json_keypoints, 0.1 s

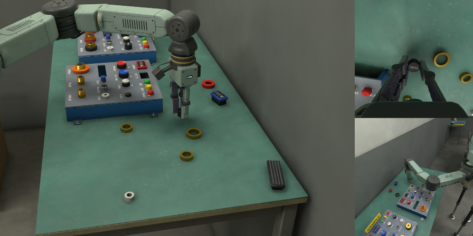R 766 -94 45, 0 0 -100, -12 -99 0, 25. Base. Camera 220 -1000 664, 43 74 -52, 87 -50 1
{"arm": {"points": [765.4, -93.3, 164.8, 768.4, -71.2, 44.8, 763.1, -116.1, 44.9]}, "base": [0.0, 0.0, 0.000]}

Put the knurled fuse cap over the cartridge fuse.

{"arm": {"points": [765.3, -91.0, 176.8, 763.7, -70.3, 56.8, 765.6, -111.8, 56.8]}, "base": [0.1, 0.0, 0.000]}
